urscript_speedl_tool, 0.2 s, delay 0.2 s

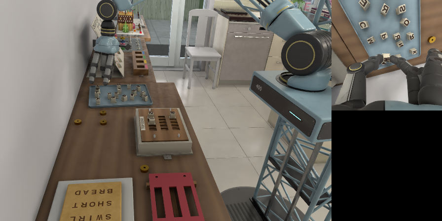R -232 456 1119, -2 99 -11, -14 -12 -98, 14, tips 0 -20 176, 30 112 167, 0 17 178, -30 108 169. Base. Camera 545, 3 48 87, 100 -7 0

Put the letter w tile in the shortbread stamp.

speedl(in_tool([0.214, 0.156, 0.010, 0.02, -0.09, 0.91]), a=5)
rq_move(254)
set_thumb([0.000, 0.000, 0.000])
set_index([0.000, 0.000, 0.000])
set_middle([0.000, 0.000, 0.000])
set_ring([0.000, 0.000, 0.000])
set_base([0.000, 0.000, 0.00])
